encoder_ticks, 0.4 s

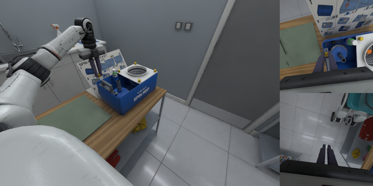R joints 115 64 -88 118 -68 105 -127, 362 -279 310, 0 2 -100, -7 100 2, 9. L joints 78 68 -53 64 -107 112 74, 459 580 245, 0 0 -100, 99 -14 0, 17. Torso joints 390. Base. Head 34 40. Camera 140 48 568, 63 43 -65, 56 -83 0
3354,2779,1045,3386,1272,3246,602,9,2940,2816,1447,2779,836,3317,2890,17,390,0,0,2048,2438,2505

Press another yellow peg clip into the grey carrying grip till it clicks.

3354,2779,1045,3385,1273,3246,602,9,2929,2822,1448,2786,842,3308,2893,8,390,0,0,2048,2438,2505
